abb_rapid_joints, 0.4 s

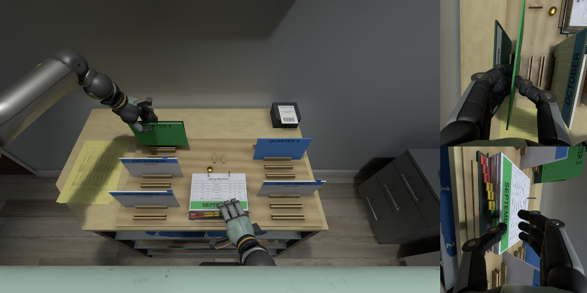R joints -13 31 -69 119 50 -28 7, 349 -23 102, 79 31 -53, 52 13 84, 19, tips 0 -21 145, 23 16 146, 0 16 146, -23 16 146. L joints 65 44 -65 70 -74 -3 108, 643 268 192, 16 -35 -92, -99 -1 -17, 0, tips 0 8 144, 23 -6 146, 0 -6 146, -23 -6 146. Torso joints 898. Base. Head 0 55. Camera 126 2 794, 57 0 -82, 0 -100 0
T_ROB_R: MoveAbsJ [-13.3,31.3,-69.2,119.0,49.6,-27.6,6.6], vmax, fine, tool0;
T_ROB_R: g_MoveTo 19.2;
T_ROB_R: Set_thumb [0.0,-21.0,144.7];
T_ROB_R: Set_index [23.0,16.3,146.2];
T_ROB_R: Set_middle [0.0,15.9,146.3];
T_ROB_R: Set_ring [-23.0,15.5,146.1];
T_ROB_L: MoveAbsJ [65.0,43.9,-65.4,69.7,-73.6,-3.1,107.8], vmax, fine, tool0;
T_ROB_L: g_MoveTo 0.0;
T_ROB_L: Set_thumb [0.0,8.0,143.8];
T_ROB_L: Set_index [23.0,-5.8,145.9];
T_ROB_L: Set_middle [0.0,-5.7,146.4];
T_ROB_L: Set_ring [-23.0,-6.1,145.6];
Set_torso [898.0];
Set_base [0.0,0.0,0.0];
Set_head [0.0,55.0];

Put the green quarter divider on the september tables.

T_ROB_R: MoveAbsJ [-4.2,55.8,-61.0,130.9,16.0,-36.7,48.5], vmax, fine, tool0;
T_ROB_R: g_MoveTo 16.5;
T_ROB_R: Set_thumb [0.0,-18.0,144.7];
T_ROB_R: Set_index [23.0,16.9,146.2];
T_ROB_R: Set_middle [0.0,16.0,146.2];
T_ROB_R: Set_ring [-23.0,15.7,146.0];
T_ROB_L: MoveAbsJ [52.6,53.6,-57.9,91.5,-57.0,-2.8,107.1], vmax, fine, tool0;
T_ROB_L: Set_thumb [0.0,-21.0,124.8];
T_ROB_L: Set_index [23.0,10.3,137.4];
T_ROB_L: Set_middle [0.0,11.7,137.0];
T_ROB_L: Set_ring [-23.0,9.1,138.4];
Set_base [0.0,-0.1,0.0];
